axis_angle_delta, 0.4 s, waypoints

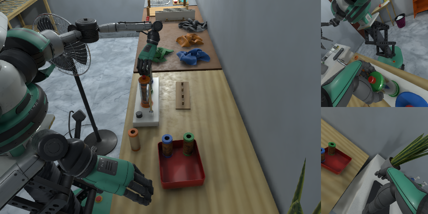R 421 -251 304, 0 0 -100, 100 0 0, 96, tips 15 -12 123, 21 106 124, 4 106 125, -13 107 122, -28 104 102. L 424 478 185, -1 0 -100, 52 85 0, 57, tips 16 -10 125, 22 -82 126, 4 -83 126, -13 -75 122, -28 -77 109. Base. Camera 532 -521 806, -3 75 -66, 100 0 -4

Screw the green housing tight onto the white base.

right position: 0.0 0.0 0.0; thumb: 0.0 0.0 0.0
left position: 0.0 0.0 0.0; rotation: 0.00 0.01 1.00 8.5; gripper: 6.9; thumb: -0.1 0.6 0.0; index: -0.1 -0.6 0.0; middle: 0.0 -0.6 0.0; ring: 0.0 -1.4 0.0; little: 0.1 -1.2 0.0
base: 0.0 0.0 0.0
